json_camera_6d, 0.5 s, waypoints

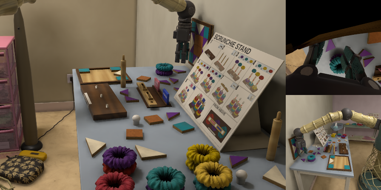R 191 -183 1592, -4 93 36, -29 33 -90, 59. Base. Camera 474, 3 -93 -36
{"arm": {"position": [0.191, -0.183, 1.592], "rotation": [0.955, 0.143, -0.260, -0.294, 0.328, -0.898], "gripper": 0.059}, "base": [0.000, 0.000, 0.000]}

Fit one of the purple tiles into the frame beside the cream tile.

{"arm": {"position": [0.197, -0.157, 1.604], "rotation": [0.945, 0.146, -0.293, -0.326, 0.333, -0.885], "gripper": 0.059}, "base": [0.000, 0.000, 0.000]}
